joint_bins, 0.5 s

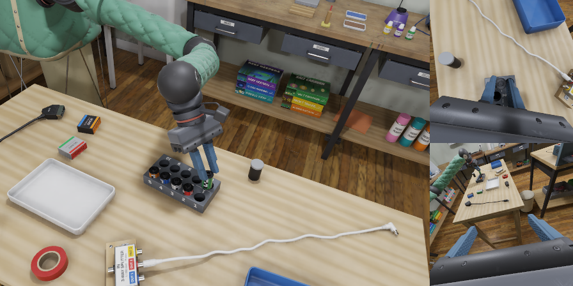R joints 112 48 -103 105 -35 37 -45, 781 -39 218, 12 87 -47, 99 -16 -5, 110. L joints 36 76 -13 85 -130 92 47, 715 915 92, 30 44 -85, 82 -57 0, 24. Torso joints 470. Camera 1187 972 634, -72 -8 -69, -20 97 10

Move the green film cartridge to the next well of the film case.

128 128 128 128 128 128 128 255 119 133 131 130 133 124 131 32 128
